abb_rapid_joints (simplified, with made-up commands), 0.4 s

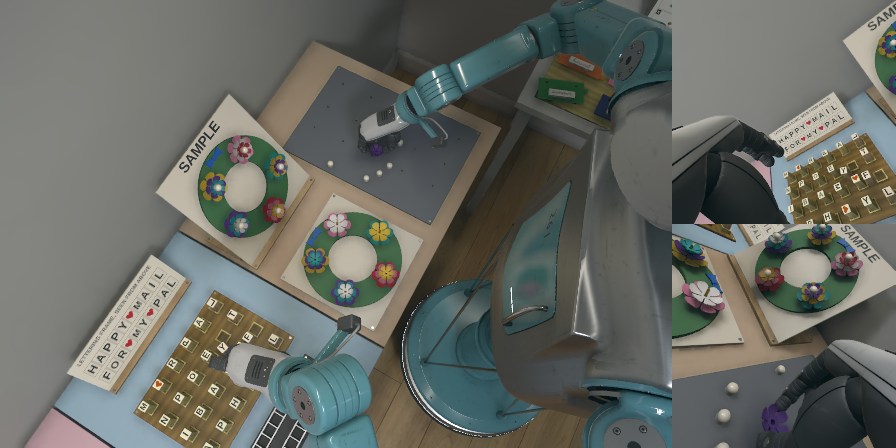R joints 15 54 -40 112 29 -50 31, 419 -264 53, 0 0 -100, 95 30 0, 13, tips 15 27 124, 15 66 125, 6 44 71. L joints 64 57 -51 124 52 -90 55, 473 250 303, 0 0 -100, -100 0 0, 96, tips 15 12 123, 21 -106 124, 4 -106 125. Torso joints 390. Base. Camera 344 286 1092, 11 -33 -94, -97 -25 -2
T_ROB_R: MoveAbsJ [14.7,54.2,-39.6,112.2,29.3,-49.8,31.5], v10, fine, tool0;
T_ROB_R: g_MoveTo 12.8;
T_ROB_R: Set_thumb [15.2,27.1,124.1];
T_ROB_R: Set_index [15.2,65.7,125.2];
T_ROB_R: Set_middle [6.2,44.1,70.9];
T_ROB_L: MoveAbsJ [64.0,56.5,-50.8,123.7,52.0,-89.6,55.0], v10, fine, tool0;
T_ROB_L: g_MoveTo 96.0;
T_ROB_L: Set_thumb [15.2,12.0,123.1];
T_ROB_L: Set_index [21.2,-105.7,124.2];
T_ROB_L: Set_middle [4.1,-106.2,125.3];
Set_torso [389.9];
Set_base [0.0,0.0,0.0];

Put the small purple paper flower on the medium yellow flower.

T_ROB_R: MoveAbsJ [19.2,47.7,-46.3,117.9,29.0,-55.7,24.1], v300, fine, tool0;
T_ROB_R: g_MoveTo 9.4;
T_ROB_R: Set_thumb [15.2,29.6,123.3];
T_ROB_R: Set_index [15.3,63.6,124.8];
T_ROB_R: Set_middle [6.2,44.0,70.6];
